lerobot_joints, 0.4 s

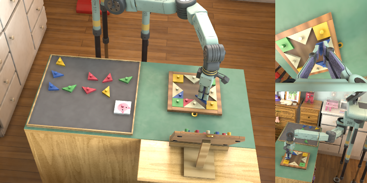R joints -76 102 91 65 78 94 -59, 690 436 807, 0 0 -100, 94 -33 0, 10. Torso joints 523. Base. Camera 1782 208 2022, -66 -4 -75, -9 100 3
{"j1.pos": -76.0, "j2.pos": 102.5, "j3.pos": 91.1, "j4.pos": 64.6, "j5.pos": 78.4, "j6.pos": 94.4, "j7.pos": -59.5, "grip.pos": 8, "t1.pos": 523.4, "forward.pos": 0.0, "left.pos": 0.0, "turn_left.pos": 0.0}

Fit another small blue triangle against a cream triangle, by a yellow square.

{"j1.pos": -76.2, "j2.pos": 101.0, "j3.pos": 92.0, "j4.pos": 65.6, "j5.pos": 79.3, "j6.pos": 92.8, "j7.pos": -59.3, "grip.pos": 0, "t1.pos": 523.4, "forward.pos": -0.1, "left.pos": 0.2, "turn_left.pos": 0.0}
